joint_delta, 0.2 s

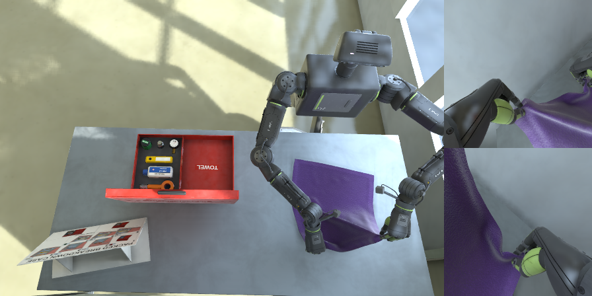R joints 67 19 -72 66 48 -54 38, 656 -53 881, 2 11 -99, 97 23 5, 0, tips 14 36 123, 17 52 125, 6 43 68, -10 40 61, -21 40 55. L joints 102 43 -101 95 58 -50 55, 627 160 1055, 24 -5 -97, -95 20 -24, 0, tips 15 -38 125, 16 -54 126, 7 -45 63, -10 -43 56, -22 -42 51. Torso joints 433. Base. Camera 812 -477 2278, -40 0 -92, -3 100 2

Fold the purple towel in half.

R511550517577489475520501t505531485i507465480m500500498r500500498l500500498 L500499500499500500499500t505462480i508536479m500500500r500500500l501501501 B500500500
